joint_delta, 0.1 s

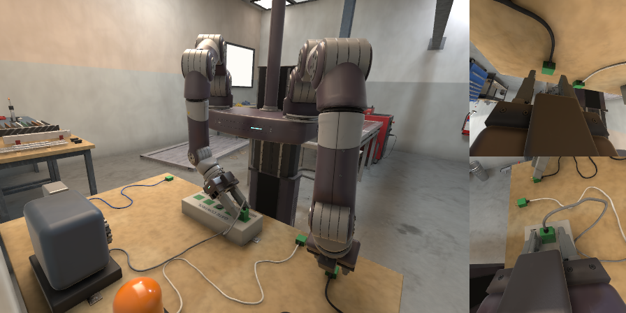R joints -30 48 54 85 -55 -56 -7, 295 124 80, 1 79 -61, 100 -1 0, 42. L joints 31 70 16 79 -22 48 -9, 286 396 42, -58 -2 -81, 3 -100 0, 48. Torso joints 876. Base. Camera 786 470 436, -76 -58 -30, -62 79 3

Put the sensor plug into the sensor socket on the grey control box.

R517480505521487499493500 L501518502486498490504500 B500500500
